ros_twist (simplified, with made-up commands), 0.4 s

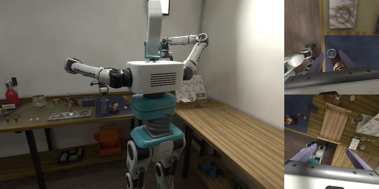R 380 -284 374, 0 0 -100, 0 -100 0, 128. L 455 257 95, 0 0 -100, 100 0 0, 64. Base. Camera -763 446 569, 87 -39 -30, -41 -91 1

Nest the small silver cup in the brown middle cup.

right_twist: {linear: {x: 0.000, y: 0.000, z: 0.000}, angular: {x: 0.00, y: 0.00, z: 0.00}}
right_gripper: {position: 0.128}
left_twist: {linear: {x: -0.001, y: 0.000, z: -0.011}, angular: {x: 0.00, y: 0.00, z: 0.00}}
left_gripper: {position: 0.024}
cmd_vel: {linear: {x: 0.000, y: 0.000}, angular: {z: 0.000}}
